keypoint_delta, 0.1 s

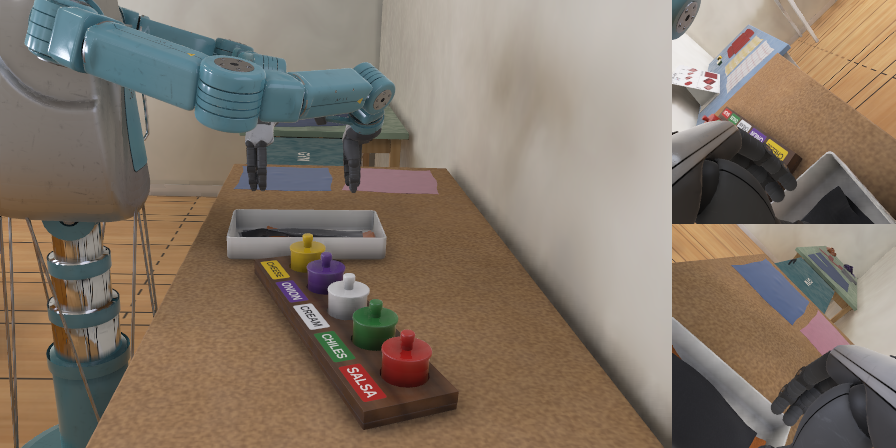R 42 329 1231, 0 100 0, -4 0 100, 31, tips 15 24 124, 21 70 126, 4 70 125. L -143 327 1216, 0 100 0, -7 0 100, 31, tips 15 -24 125, 21 -70 125, 4 -70 125. Base. Camera 458, 1 32 95, 100 -3 0

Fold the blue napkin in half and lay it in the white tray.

R500494506499500495499500504t500500500i500500500m500500500 L500494506500500500500500500t500500500i500500500m500500501 B500500500
